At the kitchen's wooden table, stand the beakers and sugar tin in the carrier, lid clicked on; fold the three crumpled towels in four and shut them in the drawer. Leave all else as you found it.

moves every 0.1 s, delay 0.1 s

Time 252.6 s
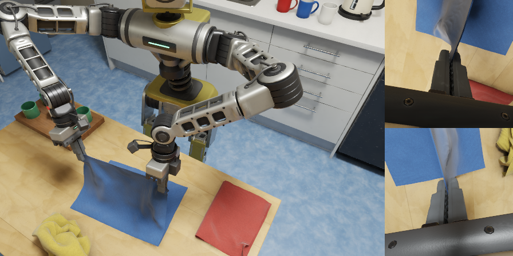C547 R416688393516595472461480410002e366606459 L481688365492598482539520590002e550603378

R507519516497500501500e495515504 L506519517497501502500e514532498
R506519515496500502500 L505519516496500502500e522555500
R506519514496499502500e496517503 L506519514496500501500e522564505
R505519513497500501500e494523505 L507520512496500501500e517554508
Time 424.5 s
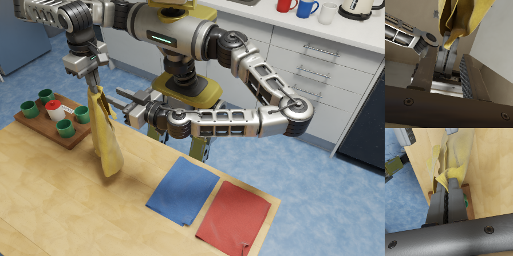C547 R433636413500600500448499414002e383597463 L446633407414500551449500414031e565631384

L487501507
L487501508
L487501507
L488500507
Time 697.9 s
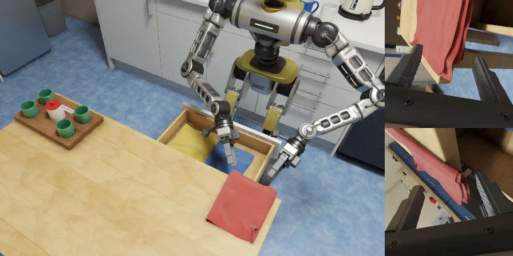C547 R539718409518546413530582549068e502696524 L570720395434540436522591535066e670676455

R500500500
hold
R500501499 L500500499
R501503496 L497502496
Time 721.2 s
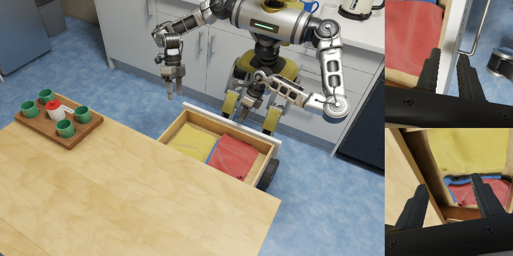C547 R485696477505591459549534580055e467676564 L555725477473595485550527582023e625676439

L497512527494500503500
L497514523494500503500
L496517518494500503500
L494520510
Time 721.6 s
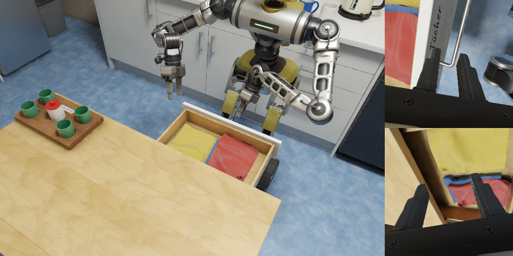C547 R485696477505591459549534580055e467676564 L554731488468592476548537579023e617684445

L493523503
L493525497
L492525495
L493522494
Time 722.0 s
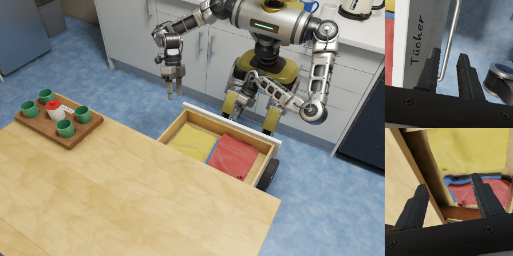C547 R485696477505591459549534580055e467676564 L551740490467591473548540578023e615689449

L494518495
L495513495
L497509497
L498505499
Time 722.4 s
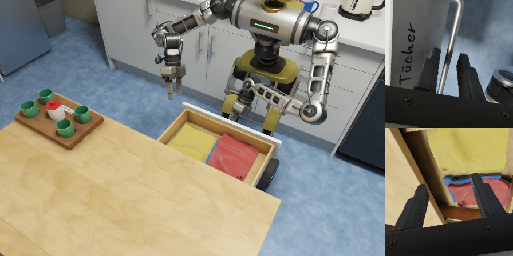C547 R485696477505591459549534580055e467676564 L548749488467591473548540578023e615690450

hold
L500500500
hold
L500500500500500500477
L500500500
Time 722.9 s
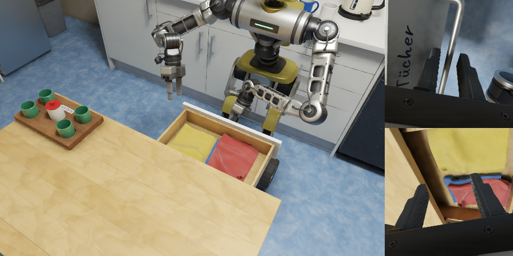C547 R485696477505591459549534580055e467676564 L548750487467591474548540578023e615691450

hold
hold
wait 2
L499500498499500500500e497497498
L498500496
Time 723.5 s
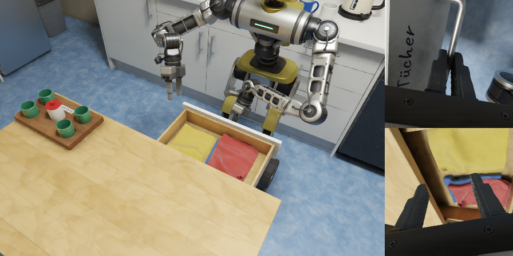C547 R485696477505591459549534580055e467676564 L548750487467590473547540578007e615690450

L496500492498500501500
L493500487497500501500
L490500482496500502500
L489500480495500502500
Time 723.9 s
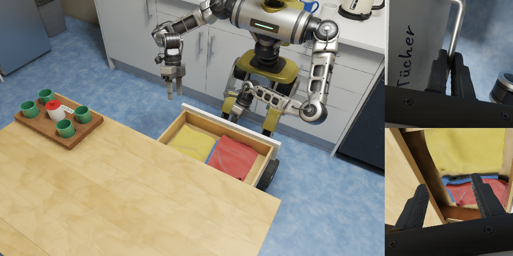C547 R485696477505591458549534580055e467676564 L546750484466590472547542578007e615689449

L488500478494500503500
L487500476493500503500
L486500474493501503500
L485500474493501504500
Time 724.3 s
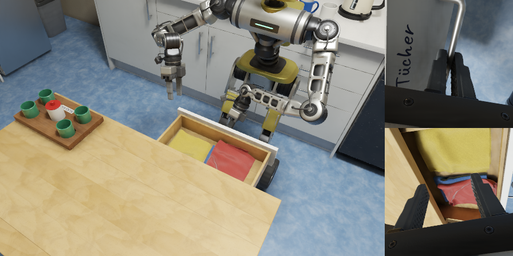C547 R485696477505591458549534580055e467676564 L540750475462586464545550574007e614687448

L486500474493500504500e496494496
L486500474493500504500
L485500474492500504500
L485499474492501504500
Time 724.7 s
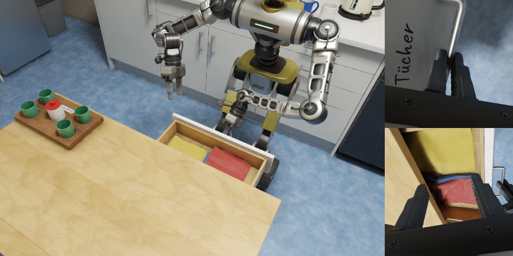C547 R485696477505591458549534580055e467676564 L534750465458580457541560569008e612685446

L486499475493501504500
L485499474493500504500
L485499474492500504500
L485499475492500504500
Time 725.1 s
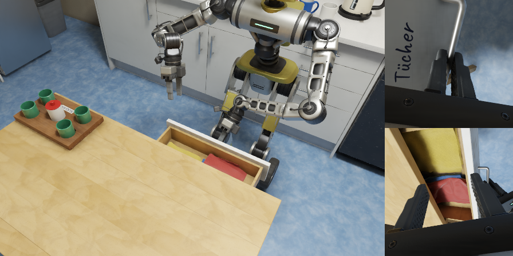C547 R485696477505591458549534580055e467676564 L529750456454574451539567564008e612685446

L486499476493501504500e494496499
L486499476493501504500e493496499
L486499476492500504500e493499501
L486499477492500504500e493500502
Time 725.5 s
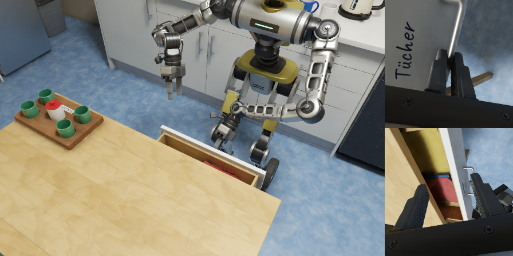C547 R485696477505591458549534580055e467676564 L523749446450566444534575557008e609684446

L486499477493501504500
L486499477493501504500
L487499478493500503500
L487499479494500503500
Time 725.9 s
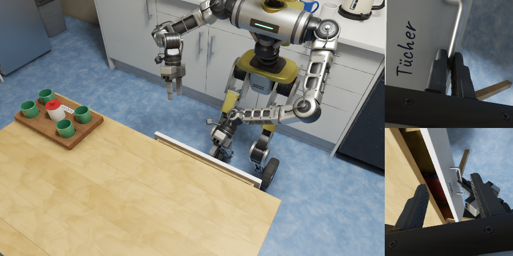C547 R485696477505591459549534580055e467676564 L517749436446556437529583548008e606684448

L488499481495501503500
L489499483495501503500
L491499486495500502500
L493499489496500502500
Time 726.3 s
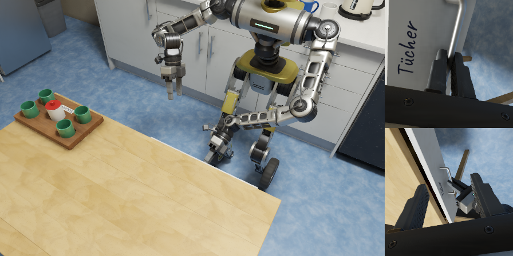C547 R485696477505591459549534580055e467676564 L512749428444549433526587542007e603685449

L495499492
L496500494498501501500
hold
hold
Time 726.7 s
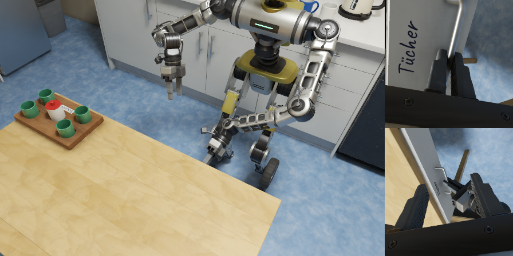C547 R485696477505591459549534580055e467676564 L511749425443547432524588540007e602685450

L499500500
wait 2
L499500499
L498500498
L497500497
L497500496
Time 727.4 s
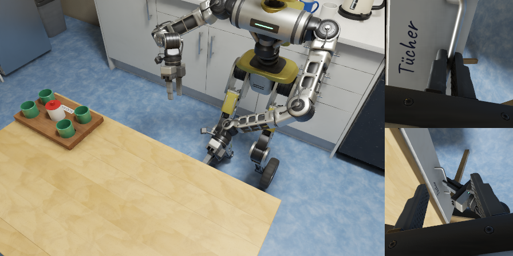C547 R485696477505591459549534580055e467676564 L510749425443546432524588540007e602685450

L497500497
L497500497
L497500497e496496499
L497500497
